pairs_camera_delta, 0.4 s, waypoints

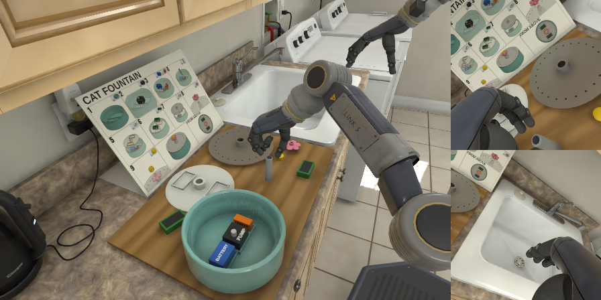R 415 -239 806, 6 81 58, -77 -33 55, 96, tips 15 -12 123, 21 106 124, 4 106 125, -13 107 122, -28 104 102. L 112 2 709, 6 82 58, 87 24 -42, 26, tips 15 -26 125, 24 -67 125, 6 -68 125, -10 -40 66, -22 -39 60. Base. Camera 1441, -6 -81 -58

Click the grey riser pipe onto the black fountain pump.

R: position x=+0 y=+0 z=+0 | L: position x=+1 y=+13 z=+9 rotation rx=+0.1 ry=+0.0 rz=+0.0 grip=-4 thumb thumb_x=+0 thumb_y=-4 thumb_z=+0 index index_x=+0 index_y=+1 index_z=+0 middle middle_x=+0 middle_y=+2 middle_z=+0 ring ring_x=+0 ring_y=+0 ring_z=-1 little little_x=+0 little_y=+0 little_z=+0 | base forward=+0 left=+0 turn_left=+0.0
